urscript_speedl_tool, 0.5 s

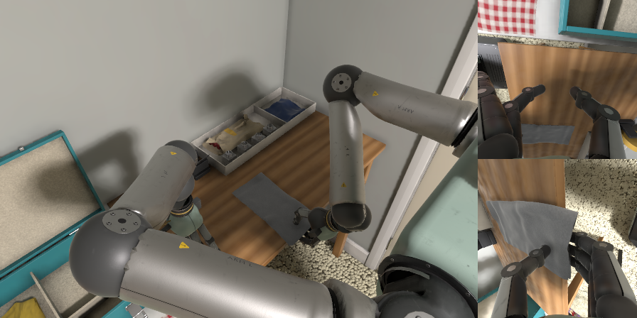R 168 876 611, -42 80 43, 57 60 -56, 20, tips 0 -20 145, 23 18 147, 0 18 147, -23 19 146. L -154 767 499, -4 100 5, -71 -6 70, 39, tips 0 30 145, 23 -102 130, 0 -27 146, -23 -103 129. Base. Camera 886, -2 69 72, 100 3 0

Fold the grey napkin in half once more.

speedl(in_tool([-0.002, 0.004, -0.008, -0.04, -0.01, 0.01]), a=5) # right
rq_move(226) # right
set_thumb([0.000, 0.003, 0.000]) # right
set_index([0.000, -0.004, 0.000]) # right
set_middle([0.000, -0.003, 0.000]) # right
set_ring([0.000, -0.002, 0.000]) # right
speedl(in_tool([0.000, 0.000, 0.000, 0.00, 0.00, 0.00]), a=5) # left
rq_move(175) # left
set_thumb([0.000, 0.000, 0.000]) # left
set_index([0.000, 0.000, 0.000]) # left
set_middle([0.000, 0.000, 0.000]) # left
set_ring([0.000, 0.000, 0.000]) # left
set_base([0.000, 0.000, 0.000])
